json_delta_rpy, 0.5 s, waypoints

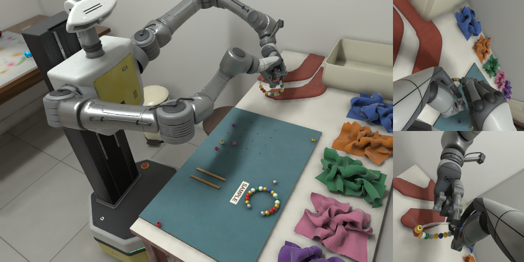R 648 303 123, 49 15 -86, 42 82 39, 0, tips 18 39 122, 19 62 123, 7 49 68, -11 47 60. L 603 308 139, 1 -98 -17, -58 -14 80, 1, tips 17 -39 134, 17 -63 135, 7 -49 68, -11 -47 60. Camera 888 -717 786, -41 64 -65, 89 45 -11

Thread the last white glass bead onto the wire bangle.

{"right": {"position": {"x": 1.7, "y": 0.4, "z": -2.3}, "thumb": {"thumb_x": -1.0, "thumb_y": 7.0, "thumb_z": -2.2}, "index": {"index_x": 1.2, "index_y": -6.6, "index_z": -2.9}, "middle": {"middle_x": 0.0, "middle_y": 0.0, "middle_z": -0.1}, "ring": {"ring_x": 0.0, "ring_y": 0.1, "ring_z": 0.7}}, "left": {"position": {"x": -0.1, "y": 0.0, "z": 0.1}, "grip": 0.00, "thumb": {"thumb_x": 7.0, "thumb_y": -15.0, "thumb_z": -5.0}, "index": {"index_x": 2.8, "index_y": 16.9, "index_z": -7.0}, "middle": {"middle_x": -0.1, "middle_y": -0.1, "middle_z": 0.0}, "ring": {"ring_x": 0.0, "ring_y": -0.1, "ring_z": 0.0}}}
